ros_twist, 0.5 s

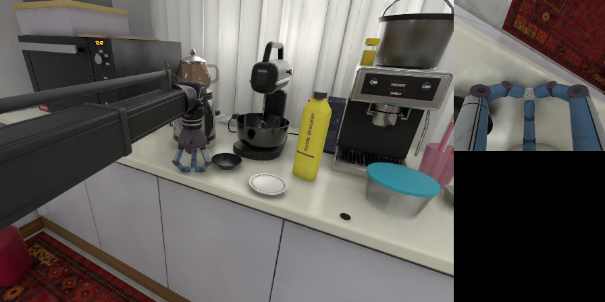R 853 142 780, 0 0 -100, 0 100 0, 18, tips 0 -17 132, 15 8 132, -14 8 132. Camera 303 -246 1154, 82 40 -41, 45 -89 4

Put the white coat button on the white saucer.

twist: {linear: {x: 0.000, y: 0.000, z: 0.067}, angular: {x: 0.00, y: 0.00, z: 0.00}}
gripper: {position: 0.003}
thumb: {thumb_x: 0.000, thumb_y: 0.000, thumb_z: 0.000}
index: {index_x: 0.000, index_y: 0.000, index_z: 0.000}
middle: {middle_x: 0.000, middle_y: 0.000, middle_z: 0.000}
